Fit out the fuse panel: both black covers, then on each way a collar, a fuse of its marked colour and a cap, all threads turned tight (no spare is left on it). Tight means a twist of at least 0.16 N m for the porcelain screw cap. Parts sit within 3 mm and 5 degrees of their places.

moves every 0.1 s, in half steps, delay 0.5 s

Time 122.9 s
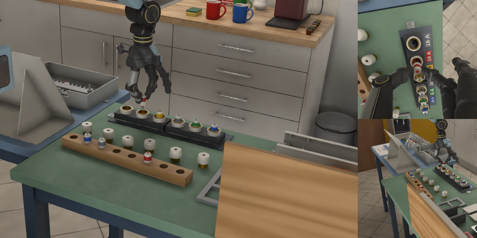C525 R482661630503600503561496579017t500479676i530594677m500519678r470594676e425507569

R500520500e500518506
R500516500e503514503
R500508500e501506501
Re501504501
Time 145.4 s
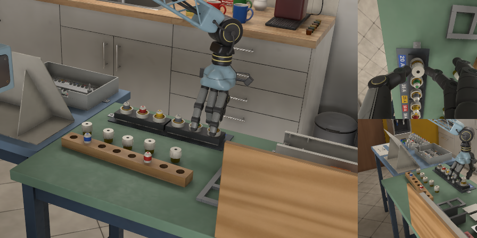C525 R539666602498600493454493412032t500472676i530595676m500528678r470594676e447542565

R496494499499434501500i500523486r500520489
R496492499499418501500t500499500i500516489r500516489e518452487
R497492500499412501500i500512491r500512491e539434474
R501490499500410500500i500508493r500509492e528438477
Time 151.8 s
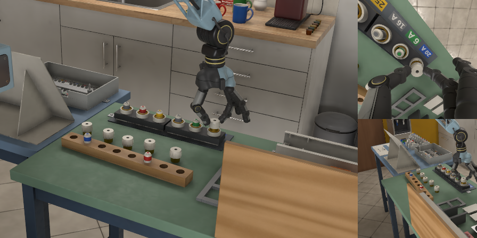C525 R538665603508600500600492503026t500474675i530595676m500523677r470595676e462518553

R500500503500590500500
R501502501500590500500t500510497m500483494
R501500501501590501500
R500500500501592501500
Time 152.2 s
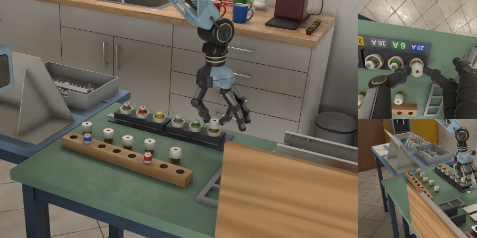C525 R538665603507600496585492448026t500474675i530595676m500523677r470595676e455525559

R500502500500592500500
R499502499500590500500e492526506
R499502499501590501500t500509498m500485495e480538512
R499502499501584501500t500504499m500493498
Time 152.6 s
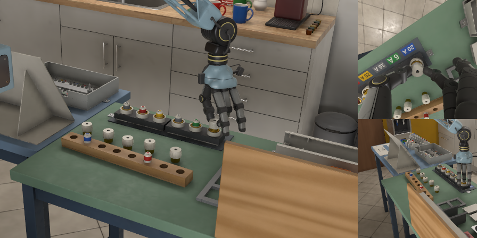C525 R539665602502600492527492404025t500475675i530595676m500523678r470595676e452532562

R497502500500574500500t500500499m500500501e489522506
R497502500500548500500t500499500m500501500
R497502500500520500500
Rt500499500m500501499
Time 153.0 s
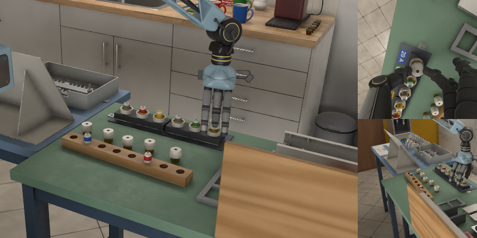C525 R539665602498600493469492405025t500475675i530595676m500523678r470595676e450538563

Rt500498500m500501500
Rt500495500m500504500
Rm500504500
Ri500504498r500504498
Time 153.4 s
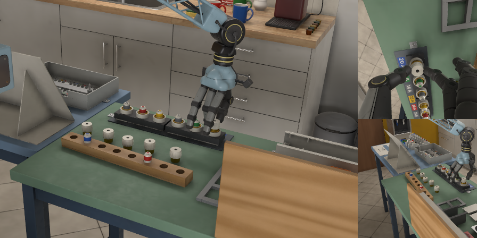C525 R539666602495600494437492423029t500473675i530595676m500526678r470595676e449541564

R500500500500494500500i500515492r500515492
R499498501500470500500i500520489r500520489
R497496500500442500500i500519488r500519488
R497494500500418500500i500514490r500515489e517458488
R497494497500406500500i500510492r500510492e535436475
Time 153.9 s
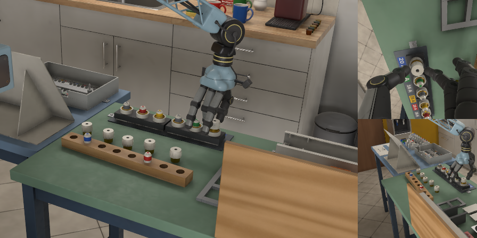C525 R538666602495600494437492423037t500469675i530595676m500529678r470595676e449541564

R500492500500404500500i500507494r500507494e539438471
R499496501500406500500
R496498501499408499500
R497498500499410499500i500501499r500501499
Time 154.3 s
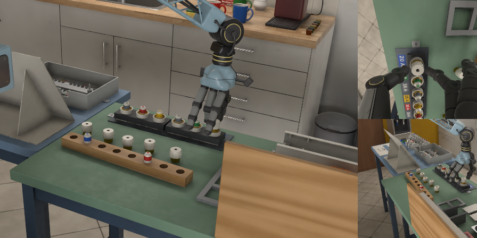C525 R538665602498600492470492405039t500468675i530617663m500530678r470617663e450537563

R499498499500410500500
R500500497500408500500
R500500497500408500500
R497500497500408500500
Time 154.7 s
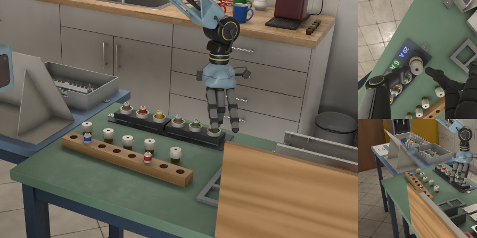C525 R538665602502600493530492405039t500468675i530624657m500530678r470624657e455527559

R500498497500406500500
R500498497500406500500
R500500497500406500500
R501500499500406500500
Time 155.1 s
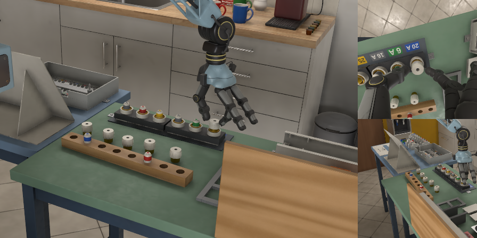C525 R538664602507600496587492452039t500468675i530624657m500530678r470624657e459521555

R501500496500406500500
R503500497500406500500
R501498499500408500500
R501500499500408500500
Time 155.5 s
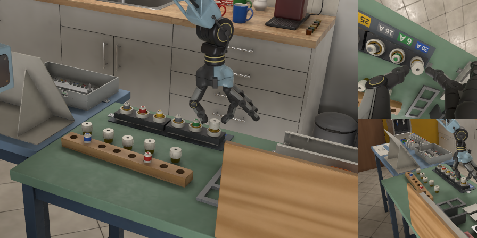C525 R538664602508600501599492510039t500468675i530624657m500530678r470624657e466515549

R501500499500406500500
R503500497500406503500
R503500500500406503500
R503502500500406500500
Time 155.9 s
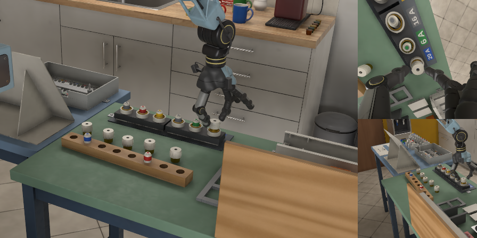C525 R538664602506600506563492577039t500468675i530624657m500530678r470624657e475514540

R500502500500406500500
R500500500500406500500
R501500501501406501500
R503500500500406500500
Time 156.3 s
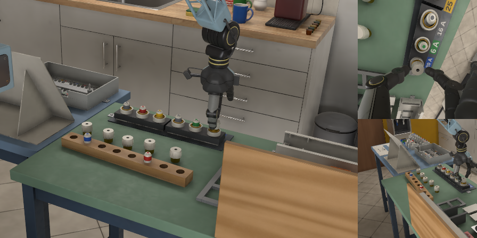C525 R538664602501600508508492599039t500468675i530624657m500530678r470624657e484516531

R501500501500406500500
R499504501500406500500
R501506501500408500500
R500506503500408500500
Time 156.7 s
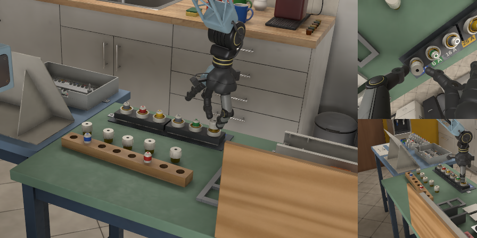C525 R538664602495600506436492576039t500468675i530624657m500530678r470624657e490522525

R499506504500408500500m500499500
R497506503500414500500t500504500m500496500
R499504501500428500500t500507500m500492500
R501502501500456500500t500506500m500496500
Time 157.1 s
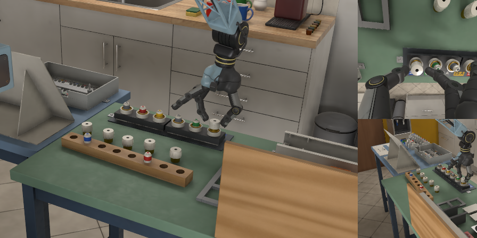C525 R539665602492600501402492518039t500468675i530624657m500530678r470624657e493528522

Rt500499500m500496500
Rt500502499i500499501m500495498r500499501
Rt500506498i500495505m500488496r500495504
R500500500500504500500t500511497i500493506m500482494r500493506
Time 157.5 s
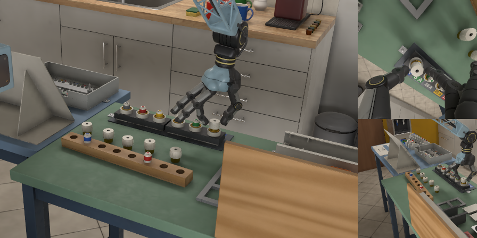C525 R539666602492600497407492463035t500469675i530624657m500528678r470624657e494533522

R500500500500526500500i500493506r500492506
R500500500500552500500t500510497i500492506r500492506
R499500499500574500500t500510497i500492506r500492506
R500500497500588500500i500492506r500492505
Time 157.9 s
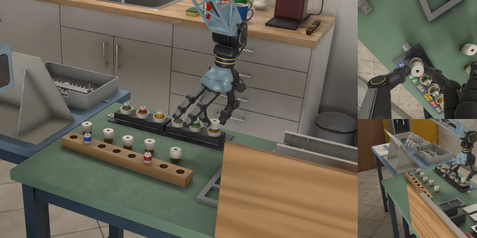C525 R539666602493600496413492452030t500472675i530624657m500525678r470624657e493534522

R500500497500594500500i500492505r500492505
R499500499500594500500i500492505r500492505
R499500499500594500500i500493504r500492505
R499500499500596500500i500493504r500492504
